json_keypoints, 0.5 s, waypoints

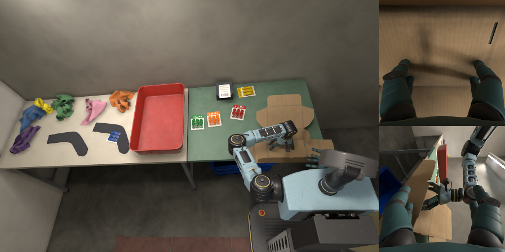R 308 -84 122, 35 93 -9, 4 8 100, 112, tips 19 -66 131, 19 66 131, -19 66 131, -19 -68 130. L 436 30 14, 0 0 -100, 2 100 0, 112, tips 19 66 130, 19 -67 131, -19 -67 131, -19 67 131. Base. Camera -194 391 1390, 50 14 -85, 2 -99 -15
{"right": {"points": [265.7, -196.1, 132.1, 305.0, -89.2, 56.1, 310.7, -79.2, 187.3], "thumb": [19.1, -66.2, 131.0], "index": [18.6, 65.9, 131.1], "middle": [-18.6, 65.9, 131.1], "ring": [-18.6, -68.2, 130.0]}, "left": {"points": [435.9, 30.1, 133.9, 437.3, 95.6, 13.7, 435.0, -36.1, 14.1], "thumb": [18.7, 66.1, 130.2], "index": [18.6, -66.6, 130.8], "middle": [-18.6, -66.6, 130.9], "ring": [-18.6, 66.8, 130.6]}, "base": [0.0, 0.0, 0.000]}

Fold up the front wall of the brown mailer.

{"right": {"points": [318.6, -200.5, 119.1, 348.1, -90.9, 42.5, 352.2, -79.6, 173.7], "thumb": [19.1, -65.4, 130.7], "index": [18.6, 65.7, 131.2], "middle": [-18.6, 65.7, 131.2], "ring": [-18.6, -57.7, 134.2]}, "left": {"points": [436.4, 30.7, 124.7, 437.0, 91.5, 4.6, 434.8, -30.4, 4.8], "thumb": [18.7, 64.0, 132.2], "index": [18.6, -62.7, 131.7], "middle": [-18.6, -62.7, 131.9], "ring": [-18.6, 60.2, 133.2]}, "base": [0.1, 0.3, 0.000]}
